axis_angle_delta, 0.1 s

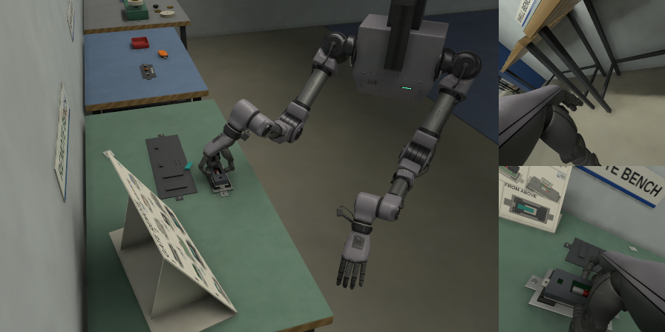R 600 -441 822, 14 13 -98, 53 -85 -4, 24, tips 15 20 108, 23 74 109, 5 45 63, -12 43 56, -28 40 51. L 623 26 596, 0 0 -100, -100 -1 0, 96, tips 15 12 123, 26 -105 124, 5 -106 125, -16 -106 122, -40 -102 103. Base. Camera 1644 136 1673, -75 -33 -57, -41 91 0

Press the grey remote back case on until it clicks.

right gripper: 2.2; thumb: 0.0 0.1 0.0; index: 0.0 0.0 0.0; middle: 0.0 0.0 0.0; ring: 0.0 0.0 0.0; little: 0.0 0.0 0.0
base: 0.0 0.0 0.0
